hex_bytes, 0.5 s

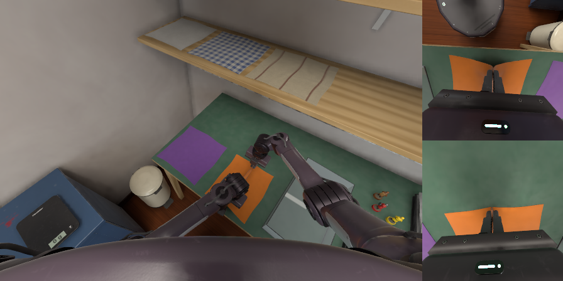R 224 807 410, 0 100 1, 79 1 -62, 3. L 76 767 219, -6 100 4, -78 -7 62, 3. Base. Head 0 54. Camera 821, 0 82 58, 100 0 0

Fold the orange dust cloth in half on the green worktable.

85181160F8D17F27FDF1F800800800800800800F17800800800800800
